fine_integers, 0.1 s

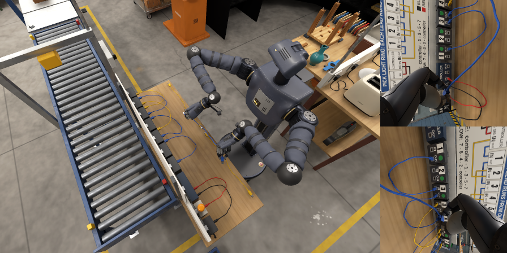R 493 -231 211, 26 -62 -74, 92 39 0, 3, tips 15 33 125, 15 59 126, 7 44 63, -10 43 57, -22 41 51. L 471 118 204, 37 55 -75, -82 57 0, 4, tips 15 -34 124, 15 -60 126, 6 -45 64, -10 -42 57, -22 -42 52. Base. Camera 807 352 1227, -24 -43 -87, -85 52 -2
49267,-23087,21122,13696,20614,-5373,346,1527,3347,12466,1549,5937,12633,665,4449,6347,-1016,4260,5657,-2168,4120,5141,47120,11756,20418,-11475,21809,4380,364,1502,-3355,12423,1547,-5983,12603,646,-4456,6390,-1011,-4241,5704,-2157,-4164,5178,0,0,0

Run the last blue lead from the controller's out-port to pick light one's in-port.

50770,-20387,21123,11936,21551,-4619,0,1585,4275,12173,1703,4921,12326,662,4443,6319,-1026,4282,5642,-2099,4035,5208,49214,10742,20205,-9981,22421,3776,0,1605,-4604,12026,1749,-4635,12157,595,-4466,6396,-1051,-4288,5612,-2187,-4168,5207,2,0,2
